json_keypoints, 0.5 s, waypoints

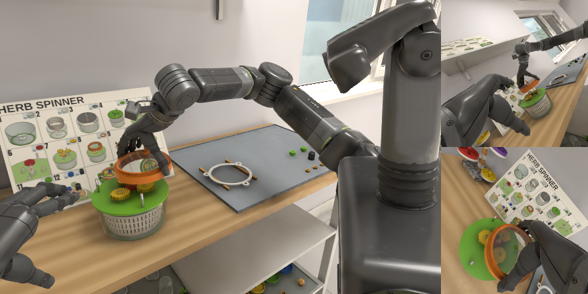R 554 -125 150, -1 0 -100, 97 -22 -1, 96, tips 15 -25 117, 22 118 117, 4 117 119, -12 114 118, -29 108 100. L 504 158 181, 15 -75 -64, -12 63 -77, 96, tips 15 12 123, 21 -106 124, 4 -106 125, -13 -107 122, -28 -104 102. Base. Camera 182 385 467, 30 -86 -40, -94 -34 2
{"right": {"points": [554.5, -125.0, 270.2, 497.3, -112.0, 150.6, 610.3, -137.9, 149.9], "thumb": [14.9, -24.5, 116.8], "index": [21.7, 118.0, 117.3], "middle": [4.3, 117.2, 119.5], "ring": [-11.9, 113.6, 117.7], "little": [-28.6, 107.8, 99.8]}, "left": {"points": [486.0, 248.3, 257.8, 496.7, 194.8, 136.2, 510.4, 121.4, 225.0], "thumb": [15.1, 12.0, 123.1], "index": [21.1, -105.7, 124.2], "middle": [4.0, -106.2, 125.3], "ring": [-12.5, -106.9, 121.5], "little": [-28.1, -104.4, 102.2]}, "base": [0.0, 0.0, 0.000]}

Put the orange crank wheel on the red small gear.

{"right": {"points": [573.1, -92.1, 267.5, 516.0, -83.2, 147.4, 630.7, -100.7, 147.6], "thumb": [12.0, -15.4, 119.8], "index": [20.3, 101.2, 123.7], "middle": [5.6, 107.9, 122.2], "ring": [-11.3, 108.4, 119.4]}, "left": {"points": [485.8, 248.6, 257.9, 496.5, 195.0, 136.3, 510.2, 121.7, 225.2]}, "base": [0.1, 0.0, 0.000]}
